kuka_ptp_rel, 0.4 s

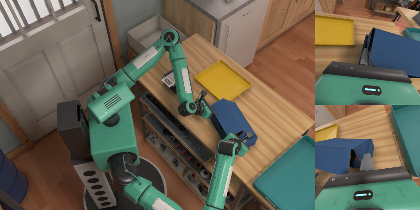R joints 79 49 -63 112 -110 66 36, 658 -157 1010, 60 44 -67, 48 -87 -13, 0. L joints 115 22 -114 122 -134 90 121, 603 78 980, 85 18 -49, 24 -97 6, 2. Torso joints 510. Base. Camera 171 -842 2404, 7 58 -81, 98 -19 -5

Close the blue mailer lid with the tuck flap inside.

R: PTP_REL {A1 2.13, A2 -5.40, A3 2.06, A4 -15.52, A5 20.60, A6 5.28, A7 -23.09}
L: GRIP(0.0)
